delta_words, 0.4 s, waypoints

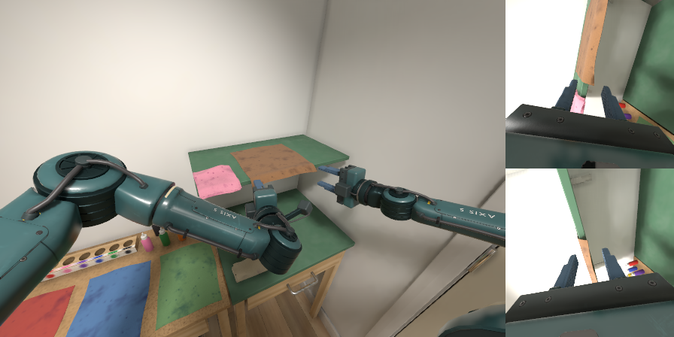R 234 306 477, -50 18 85, 8 98 -17, 46. L 16 301 385, -14 17 97, 7 98 -17, 45. Base. Head -12 30. Camera 1458, 0 50 87, 100 0 0

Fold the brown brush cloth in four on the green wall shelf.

R left 1 up 3 away 23 tipaway 0 L left 4 down 6 away 21 tipleft 1 E500500
